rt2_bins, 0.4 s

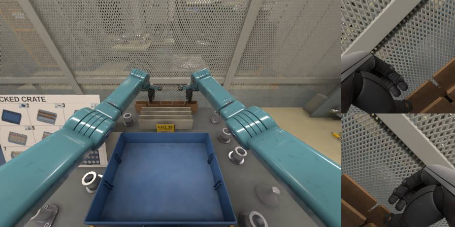R 749 -113 951, 7 0 -100, 100 0 7, 16, tips 15 31 125, 24 63 126, 6 62 126. L 748 118 952, 7 0 -100, -100 0 -7, 16, tips 15 -31 125, 24 -62 126, 6 -62 125. Base. Head 0 41. Camera 160 0 1350, 75 0 -66, 0 -100 0

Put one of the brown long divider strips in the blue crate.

0 129 129 115 128 128 128 213 128 128 128 128 128 128 128 128 128 128 128 115 128 128 128 211 128 128 128 128 128 128 128 128 128 128 128 128 128 128
